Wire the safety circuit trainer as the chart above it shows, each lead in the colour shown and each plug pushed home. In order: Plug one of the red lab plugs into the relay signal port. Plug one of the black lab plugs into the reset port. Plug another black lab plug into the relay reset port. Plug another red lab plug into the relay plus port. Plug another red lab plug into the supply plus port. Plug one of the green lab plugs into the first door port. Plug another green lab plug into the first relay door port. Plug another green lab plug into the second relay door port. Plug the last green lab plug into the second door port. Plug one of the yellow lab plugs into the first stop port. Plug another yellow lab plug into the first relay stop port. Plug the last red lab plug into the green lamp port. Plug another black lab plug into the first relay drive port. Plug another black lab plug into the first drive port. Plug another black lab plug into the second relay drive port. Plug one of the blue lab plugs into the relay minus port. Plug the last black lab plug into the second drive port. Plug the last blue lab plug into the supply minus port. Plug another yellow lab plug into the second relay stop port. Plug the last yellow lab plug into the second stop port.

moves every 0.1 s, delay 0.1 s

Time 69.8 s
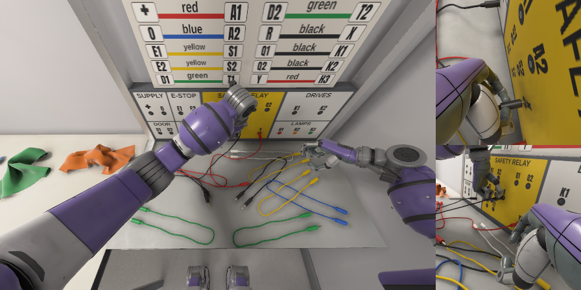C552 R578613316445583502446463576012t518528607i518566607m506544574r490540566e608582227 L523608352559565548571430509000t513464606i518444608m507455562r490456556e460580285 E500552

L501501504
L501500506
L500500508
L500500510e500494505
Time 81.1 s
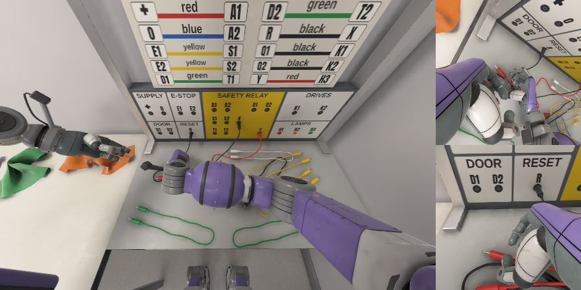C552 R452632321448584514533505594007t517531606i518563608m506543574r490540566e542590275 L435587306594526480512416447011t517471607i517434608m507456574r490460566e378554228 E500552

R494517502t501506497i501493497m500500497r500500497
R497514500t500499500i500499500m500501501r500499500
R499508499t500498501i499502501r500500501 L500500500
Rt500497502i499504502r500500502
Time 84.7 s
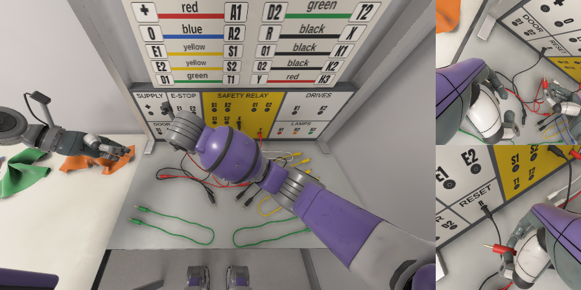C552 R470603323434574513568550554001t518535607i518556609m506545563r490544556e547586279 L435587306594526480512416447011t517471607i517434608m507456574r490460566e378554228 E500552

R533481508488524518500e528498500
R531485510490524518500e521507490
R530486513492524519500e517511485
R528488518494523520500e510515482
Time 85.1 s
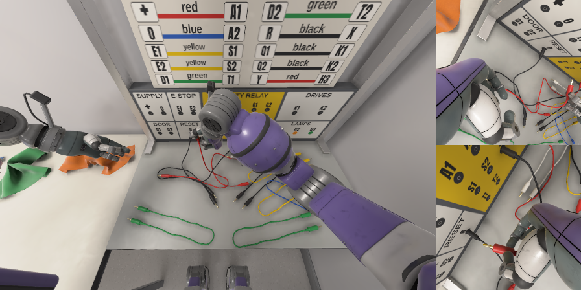C552 R485594329422555531561578515001t518535607i518557609m506545563r490544556e560587277 L435587306594526480512416447011t517471607i517434608m507456574r490460566e378554228 E500552

R527490524496521519500e506514484
R520494530498514512500
R513497532500506505500
R506499521
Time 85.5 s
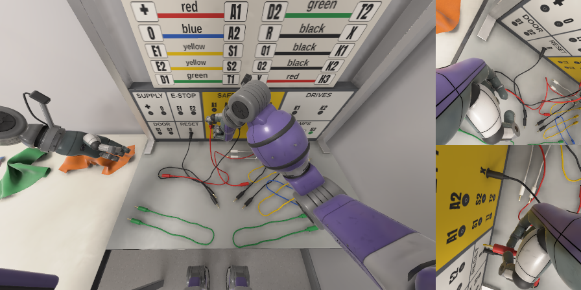C552 R494591341421541546547588500001t518535607i518557609m506545563r490544556e561589274 L435586306594526480512416447011t517471607i517434608m507456574r490460566e378554228 E500552

hold
R500500500500501500500t502519488i504481487
Rt501515491i503485490m500500499r500500499
R500500500t500511494i502489493
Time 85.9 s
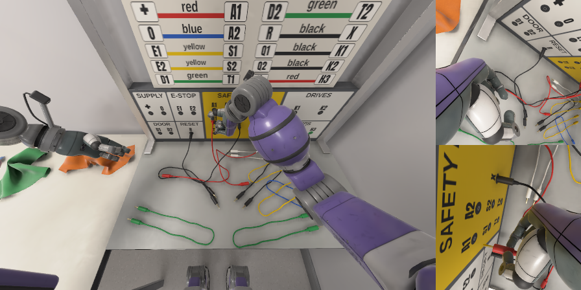C552 R494590343421541546546589500001t518535607i519556609m506545563r490544556e561589275 L435587306594526480512416447011t517471607i517434608m507456574r490460566e378554228 E500552

Rt501510494
hold
Rr500500501
hold
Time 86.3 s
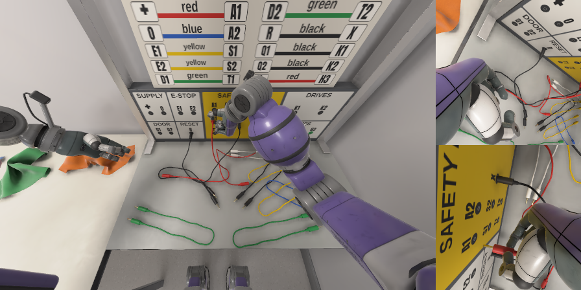C552 R495590343421541546546589500001t518534607i518556609m506545562r490544555e561589275 L435587306594526480512416447011t517471607i517434608m507456574r490460566e378554228 E500552

hold
hold
hold
hold
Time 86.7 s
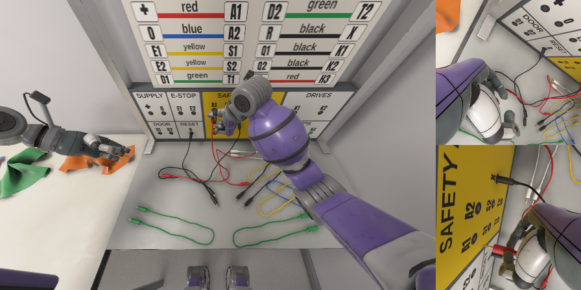C552 R495590343422541546546589500001t518535606i518556609m506545562r490544556e561589275 L435587306594526480512416447011t517471607i517434608m507456574r490460566e378554228 E500552

hold
hold
R500500501
R501500503498500500500
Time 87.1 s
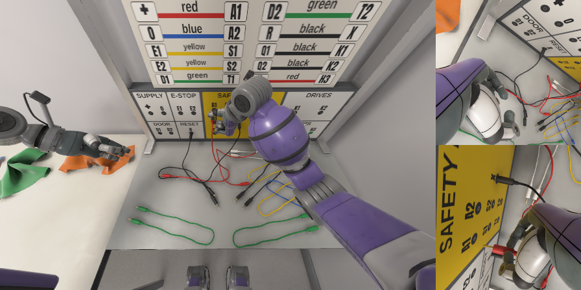C552 R495591343422541546546589500001t518535606i519556609m506545562r490544556e561589275 L435587306594526480512416447011t517471607i517434608m507456574r490460566e378554228 E500552

R502500504497499500500
R503500505497499500500
R503500505497500500500
R502499505497500500500
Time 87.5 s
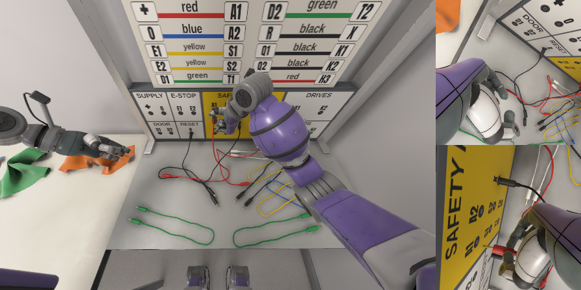C552 R495591345421543544546589497001t518535606i519556609m506545562r490544556e561588276 L435587306594526480512416447011t517471607i517434608m507456574r490460566e378554228 E500552

R501500504497500500500
R500500504
R500500504
R500500504
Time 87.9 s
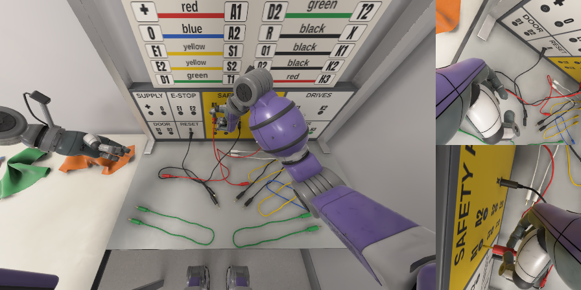C552 R496591347421544543546588494001t518535606i519556608m506545562r490544556e560586278 L435587306594526480512416447011t517471607i517434608m507456574r490460566e378554228 E500552

R500500504
R500500504
R500500503
hold
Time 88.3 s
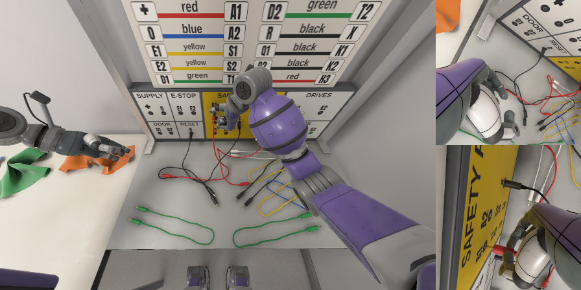C552 R496591348421544543546588494001t518535606i519556608m506545562r490544556e560585279 L435587306594526480512416447011t517471607i517434608m507456574r490460566e378554228 E500552

hold
R500500501
R500499503
R500499505t501511495m500500501
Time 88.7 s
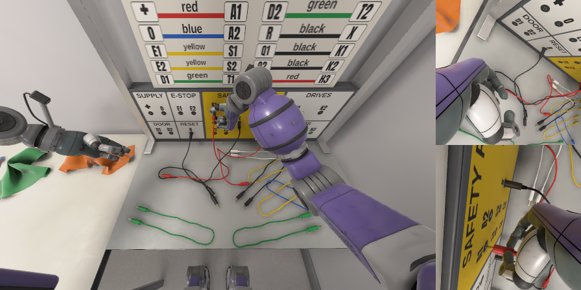C552 R496591349421544543546588494001t517535606i519556608m506545562r490544556e560585279 L435587306594526480512416447011t517471607i517434608m507456574r490460566e378554228 E500552

R500499506t501513493i503487491
R500499506t501515492i503485490
R500499506t502517490i504483488
R500499506t502519489i504481487
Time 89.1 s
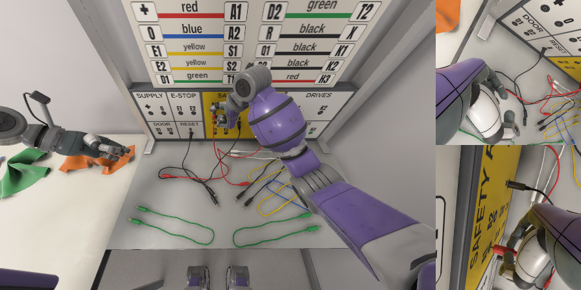C552 R496590350421544542546588494001t517535606i519556609m506545563r490544556e559584280 L435587306594526480512416447011t517471607i517434608m507456574r490460566e378554228 E500552

R500499507t503521487i504480485
R500500508
R500500509t504520488
R501500510
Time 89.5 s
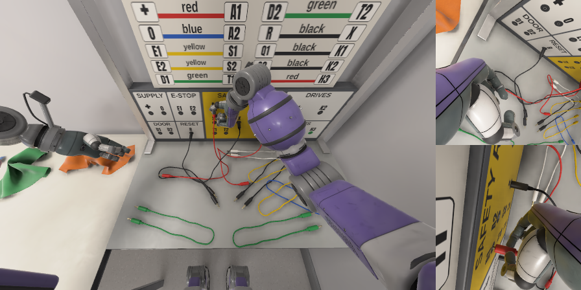C552 R496590352421544542546588494000t515536606i519557609m506545563r490544556e559584281 L435586306594526480512416447011t517471607i517434608m507456574r490460566e378554228 E500552

hold
hold
hold
R500500501t505516491i504482488
R500499496t502506497i501493496
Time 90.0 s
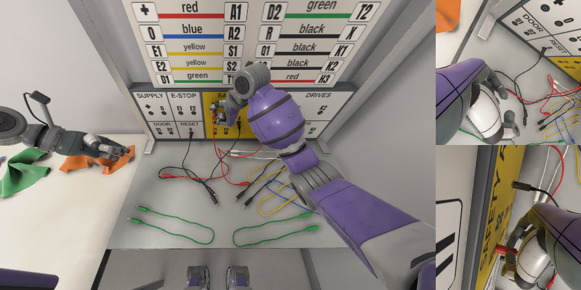C552 R496590353421544543546588494000t515536606i519557609m506545563r490544556e558584281 L435587306594526480512416447011t517471607i517434608m507456574r490460566e378554228 E500552

R504495485t500499500i501500500e509503495
R509491471500498500500i500501500
R512492456501491501500t499498500i500502499
R511498450502483500500t500494501i499507499m500499503r500499502
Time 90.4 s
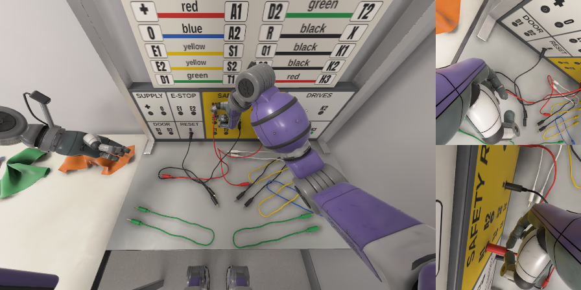C552 R498588344420544541546589496002t515535606i519557609m506545563r490544556e564587276 L435587306594526480512416447011t517471607i517434608m507456574r490460566e378554228 E500552

R506506455503476494500t501492501i499508499m500499507r500499505
R501512464505474487500t502496500m500498507r500499505
R498514472509475481500m500500506r500499505
R498513478512477478500m500500504r500499504e517485509
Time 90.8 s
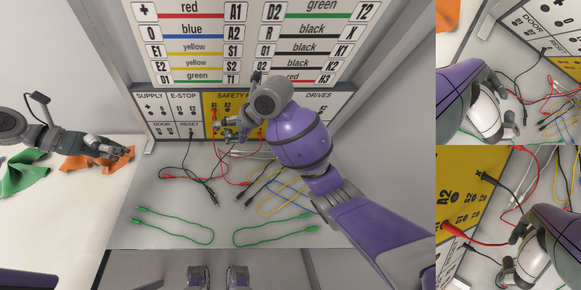C552 R500591325416552517555582518011t517528606i518566608m506543570r490542561e572588272 L435587306594526480512416447011t517471607i517434608m507456574r490460566e378554228 E500552

R498512483515480477500m500500503r500498504e517480513
R498513486517482477500m500500502e511484511
R497512488519484478500r500499502e504491507
R497511490521485479500e502494505
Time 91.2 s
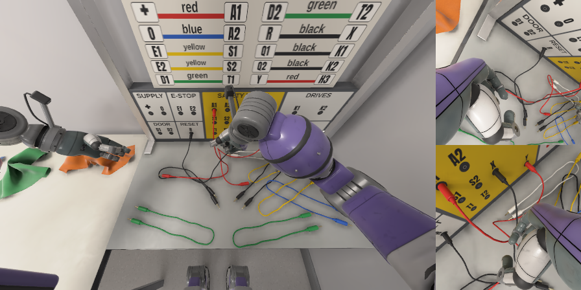C552 R500598318435575510568552552011t517529606i518566608m506543574r490540565e576581277 L435587306594526480512416447011t517471607i517434608m507456574r490460566e378554228 E500552

R498512492523486481500e503496503
R499514493523487483500e504498501
R499518493519489486500e504502497
R499519495513493491500e502507491
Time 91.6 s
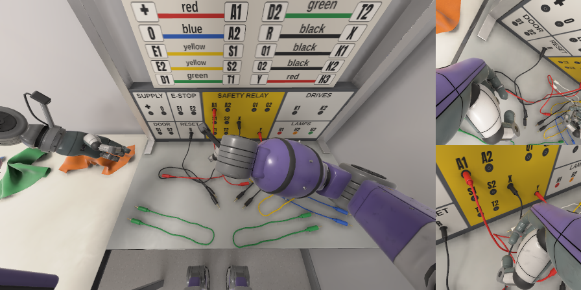C552 R500603315454585526563511577011t517529606i518566608m506543574r490540566e578580277 L435587306594526480512416447011t517471607i517434608m507456574r490460566e378554228 E500552

R499514497507497496500e501508491
R500505499502499499500
hold
hold
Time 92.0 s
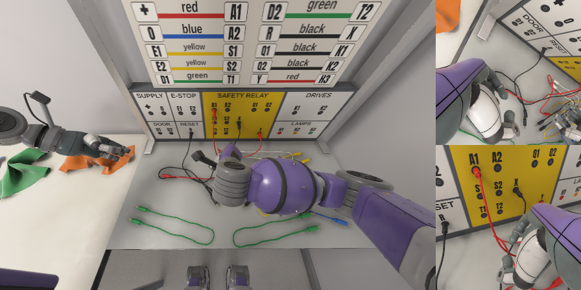C552 R500608314458585532560500580011t517529606i518566608m506543574r490540566e578582275 L435587306594526480512416447011t517471607i517434608m507456574r490460566e378554228 E500552

B500500501
B500500508
B500500522
B500500538
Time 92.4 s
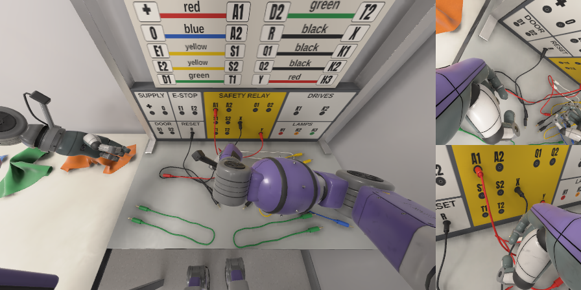C552 R500608314457585531560501580011t517529606i518566608m506543574r490540566e578582275 L435587306594526480512416447011t517471607i517434608m507456574r490460566e378554228 E500552

B501500553
B501500562
B501500569
B500501571
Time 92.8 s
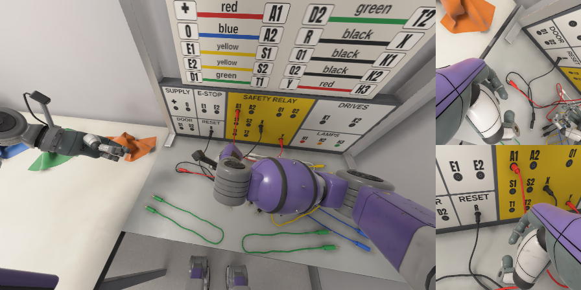C552 R500608314457585531560501580011t517529606i518566608m506543574r490540566e580582273 L435587306594526480512416447011t517471607i517434608m507456574r490460566e379554231 E500552

B500501569
B501500562
B501500553
B500500540
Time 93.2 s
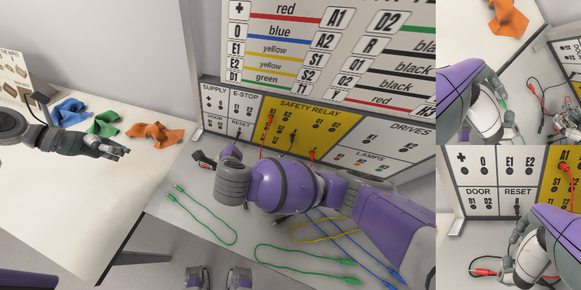C552 R500608314458585531560501580011t517529606i518566608m506543574r490540566e578582275 L435587306595526480512416447011t517471607i517434608m507456574r490460566e378554228 E500552

B500500528
hold
hold
hold
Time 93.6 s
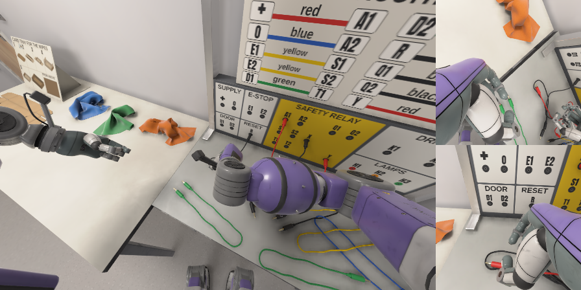C552 R500608314458585531560501580011t517529606i518566608m506543574r490540566e578582275 L435587306594526480512416447011t517471607i517434608m507456574r490460566e378554228 E500552

R500503501 L500503506505505503500 B500500501
R501505501 L500506513511511505500
R501508502 L501509520517517507500
R502510502 L501511525521521509500
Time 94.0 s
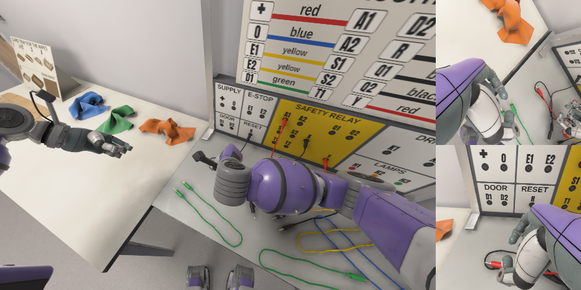C552 R500610315457585531560501580011t517529606i518566608m506543574r490540566e579583274 L435589311589536471508426434011t517471607i517434608m507456574r490460566e380559234 E500552

R502511503 L502513528524521510500
R502512503 L502515531525521509500
R502514503 L502517534526520509500
R502515503 L502518537527519508500
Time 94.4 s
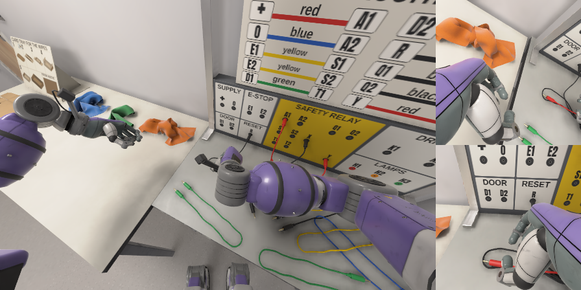C552 R501615316458585531560501580011t517529606i518566608m506543574r490540566e580584272 L435596324572559462491454412011t517471607i517434608m507456574r490460566e388568247 E500552

R502515503e503500498 L502518537527519507500
R502515503 L501518536527518506500
R503515504 L501519537529517504500
R503514503 L501518536529515502500
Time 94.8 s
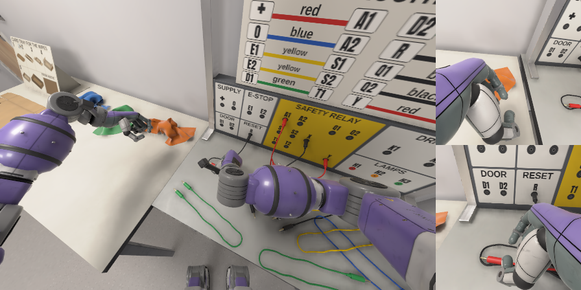C552 R502621317458585531560500580011t517529606i518566608m506543574r490540566e581584271 L435604338558576470470486406011t517471607i517434608m507456574r490460566e395573255 E500552

R502513503 L501516533530514501500
R502512503 L501516529530514500500
R502510502 L500513524526511498500
R501508501 L500510519520508498500
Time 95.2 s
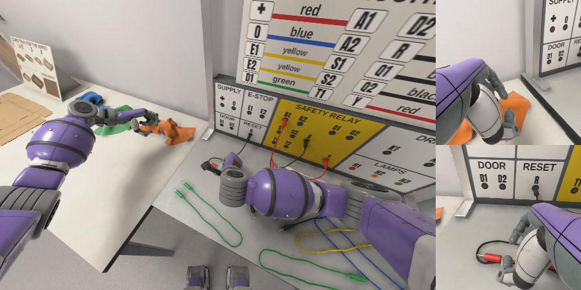C552 R503627319458585531560501580011t517529606i518566608m506543574r490540566e581585269 L436611353554584493450525417011t517471607i517434608m507456574r490460566e405577264 E500552

R500505501 L500506510512504499500
hold
L500501500
hold
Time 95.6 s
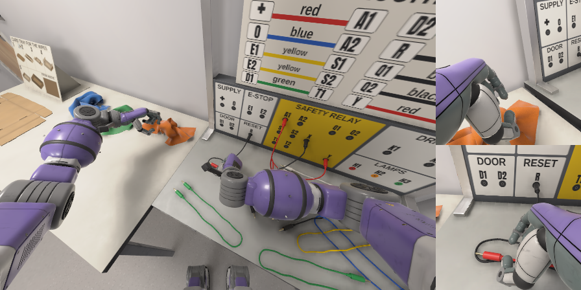C552 R503628319457585531560501580011t517529606i518566608m506543574r490540566e581586269 L436613357555583503447538424011t517471607i517434608m507456574r490460566e409579268 E500552

R500500501
R497505504500496500500
R493510508500491500500e501495505
R491515510500492500500e498496506
R491517509500495500500
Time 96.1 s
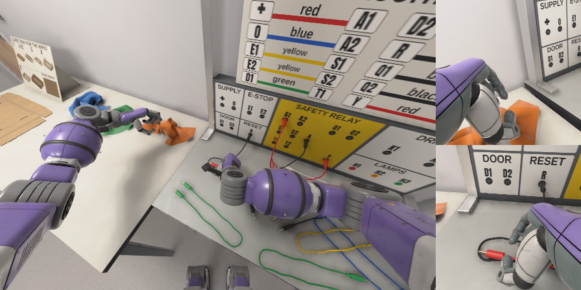C552 R501631320456585529555500584011t517529606i518566608m506543574r490540566e582585270 L436613357555583503447538424011t517471607i517434608m507456574r490460566e409579268 E500552

R494516505
R498513502
R499507500
R500503500
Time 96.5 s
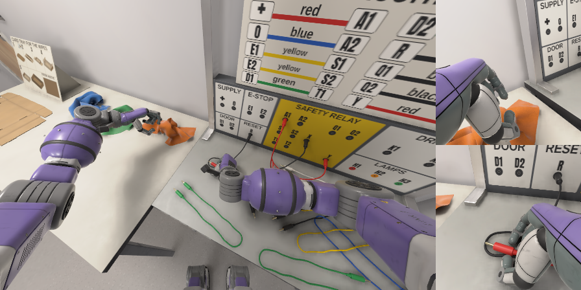C552 R498638323455585527551500586011t517529606i518566608m506543574r490540566e579586270 L436613357555583503447537424011t517471607i517434608m507456574r490460566e409579268 E500552

hold
R500502500500500500500m500500501
Rt500499501
Rt500503500i500497500
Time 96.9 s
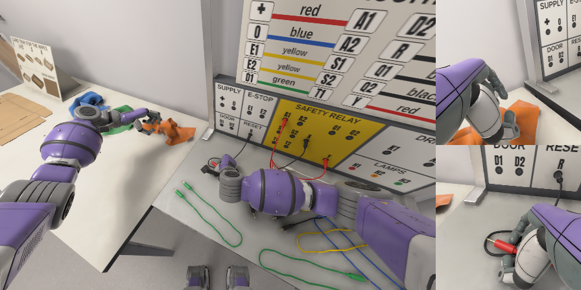C552 R498638323455585527551500586011t517529606i518566608m506543574r490540566e579586270 L436613357555583503447537424011t517471607i517434608m507456574r490460566e409579268 E500552

Rt500505500i500495500
hold
Ri501495500
Ri501495500
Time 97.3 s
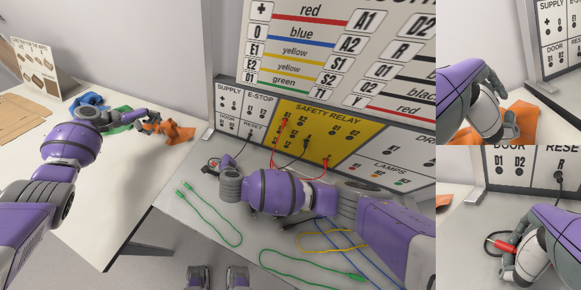C552 R498638323455585527551500586005t518533606i518562608m506543574r490540566e579586270 L436613357555583503447537424011t517471607i517434608m507456574r490460566e409579268 E500552

Rt500502500i500501500
Rt500503500
hold
Rt500503500
